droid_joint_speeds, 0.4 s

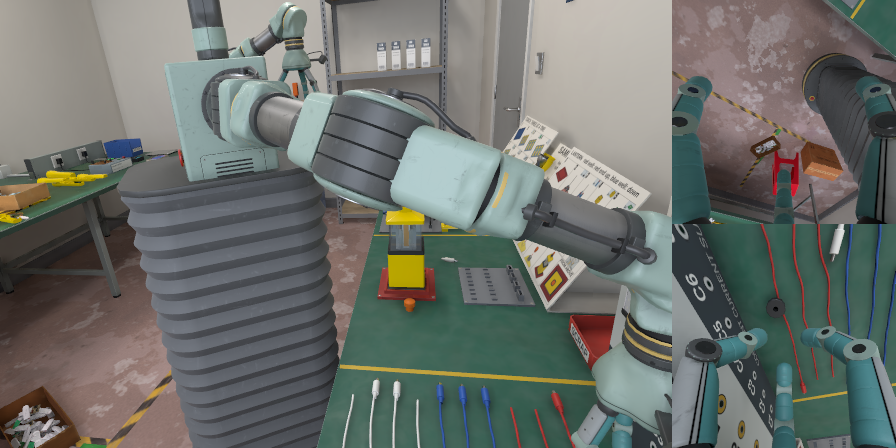R joints 83 84 -110 61 -99 79 26, 326 -711 112, -1 1 -100, -28 96 1, 39, tips 0 -28 147, 24 14 146, -24 14 147. L joints 150 82 -115 116 -136 158 -91, 304 448 434, 0 0 -100, 50 -87 0, 142, tips 0 82 147, 71 -41 147, -71 -41 147. Torso joints 431. Base. Camera -35 -911 532, 28 89 -37, 94 -33 -8

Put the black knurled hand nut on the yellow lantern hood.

[-0.24, -0.16, -0.08, -0.29, 0.40, -0.23, 0.06, 0.73, 0.000, 0.000, 0.000, 0.000, 0.000, 0.000, 0.000, 0.000, 0.000, 0.01, 0.00, 0.00, 0.00, -0.01, 0.01, -0.01, 0.00, 0.000, 0.000, 0.000, 0.000, 0.000, 0.000, 0.000, 0.000, 0.000, -0.001, 0.000, 0.000, 0.000]
